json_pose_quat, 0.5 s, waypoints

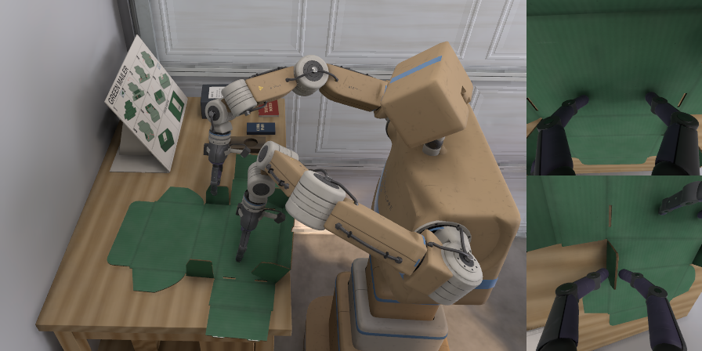R 558 -122 884, 9 27 -96, 1 96 27, 14, tips 0 -16 146, 0 14 147. L 468 27 837, 22 -1 -98, 3 100 0, 85, tips 0 55 146, 0 -46 145. Base. Camera 362 853 1825, 5 -74 -67, -100 -7 1
{"right": {"position": [0.558, -0.122, 0.884], "rotation": [0.043, 0.012, 0.989, 0.138], "gripper": 0.014, "thumb": [0.000, -0.016, 0.146], "index": [0.000, 0.014, 0.147]}, "left": {"position": [0.468, 0.027, 0.837], "rotation": [0.110, 0.012, 0.994, -0.003], "gripper": 0.085, "thumb": [0.000, 0.055, 0.146], "index": [0.000, -0.046, 0.145]}, "base": [0.000, 0.000, 0.000]}

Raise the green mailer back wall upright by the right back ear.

{"right": {"position": [0.559, -0.120, 0.883], "gripper": 0.000, "thumb": [0.000, -0.008, 0.146], "index": [0.000, 0.005, 0.147]}, "left": {"position": [0.466, 0.027, 0.828], "rotation": [0.107, 0.015, 0.994, -0.003], "gripper": 0.084, "thumb": [0.000, 0.050, 0.146], "index": [0.000, -0.050, 0.146]}}
